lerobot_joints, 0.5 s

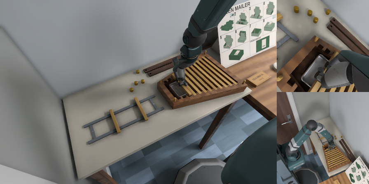R joints 3 40 117 18 4, 464 -4 54, -53 7 -84, 84 -10 -54, 0, tips 31 60 108, 20 42 64, 5 41 113. Torso joints 686. Base. Camera 142 357 594, 58 -25 -78, -49 -87 -9
{"j1.pos": 3.0, "j2.pos": 40.2, "j3.pos": 117.5, "j4.pos": 17.7, "j5.pos": 3.7, "grip.pos": 0, "thumb_x.pos": 30.7, "thumb_y.pos": 59.9, "thumb_z.pos": 108.4, "index_x.pos": 20.3, "index_y.pos": 42.0, "index_z.pos": 63.6, "middle_x.pos": 5.1, "middle_y.pos": 40.7, "middle_z.pos": 112.7, "t1.pos": 686.0, "forward.pos": 0.0, "left.pos": 0.0, "turn_left.pos": 0.0}

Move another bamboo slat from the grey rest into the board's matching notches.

{"j1.pos": 3.1, "j2.pos": 41.1, "j3.pos": 116.9, "j4.pos": 18.1, "j5.pos": 3.7, "grip.pos": 0, "thumb_x.pos": 28.6, "thumb_y.pos": 60.3, "thumb_z.pos": 108.1, "index_x.pos": 20.3, "index_y.pos": 41.5, "index_z.pos": 63.6, "middle_x.pos": 5.1, "middle_y.pos": 40.5, "middle_z.pos": 112.7, "t1.pos": 686.0, "forward.pos": 0.0, "left.pos": 0.0, "turn_left.pos": 0.0}
